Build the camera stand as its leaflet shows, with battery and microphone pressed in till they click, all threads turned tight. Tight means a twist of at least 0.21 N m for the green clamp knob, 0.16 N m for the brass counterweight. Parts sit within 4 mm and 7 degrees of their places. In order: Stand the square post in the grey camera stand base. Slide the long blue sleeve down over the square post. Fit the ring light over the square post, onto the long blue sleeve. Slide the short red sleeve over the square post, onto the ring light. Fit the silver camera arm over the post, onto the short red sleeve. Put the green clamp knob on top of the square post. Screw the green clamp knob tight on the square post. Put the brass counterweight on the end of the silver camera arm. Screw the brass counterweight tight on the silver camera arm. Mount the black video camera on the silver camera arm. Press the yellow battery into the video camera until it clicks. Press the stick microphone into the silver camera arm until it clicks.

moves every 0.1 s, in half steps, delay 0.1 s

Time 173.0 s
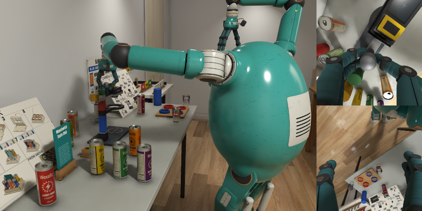C515 R592517603500600500422500437126t500425646i512574647m488574647e667463599 L435566584490599512597507523012t500517644i512488646m488486646e465520508

L500502500
L500506500
L500512500
L499516498t500474487i500520490m500527486
L499522498t500471484i500523488m500530484
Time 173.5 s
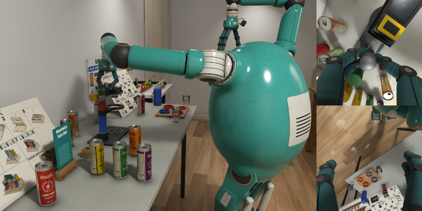C515 R592517603500600500422500437126t500425646i512574647m488574647e667463599 L435566584489599512597508523012t500517644i512488646m488486646e465520507

L499528498t500468481i500526486m500532481
L498532496t500466480i500527485m500533481
L498536496t500465478m500531484
L496538495
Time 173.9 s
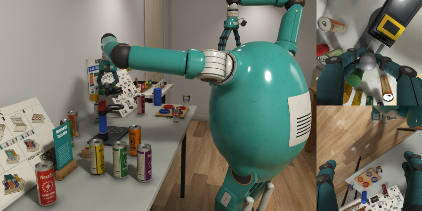C515 R592517603500600500422500437126t500425646i512574647m488574647e667463599 L436567584489598513597508523012t500516644i512488645m488486646e465521507

L496540495
hold
hold
L495512498497500499500
